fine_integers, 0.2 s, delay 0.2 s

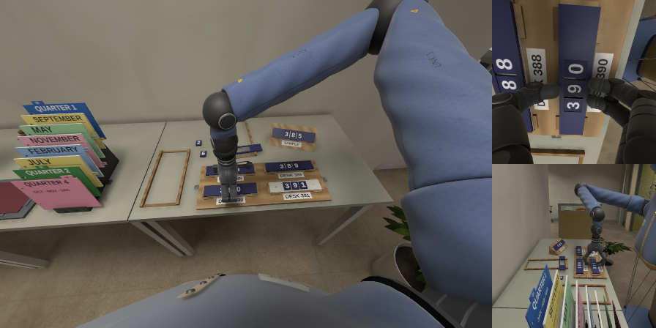R 486 67 26, -1 1 -100, -100 -8 1, 41, tips 0 -32 158, 15 31 159, -15 31 159. Base. Head 1 50. Camera 132 -2 606, 65 1 -76, 1 -100 0
48577,6664,2579,-23110,21248,170,4073,0,-3231,15846,1517,3090,15917,-1517,3094,15943,0,0,0,107,8661

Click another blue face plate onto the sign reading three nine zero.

48587,6593,1028,-23101,21254,154,2600,0,-2031,15424,1517,2149,15704,-1517,2056,15720,1,0,-4,100,8659
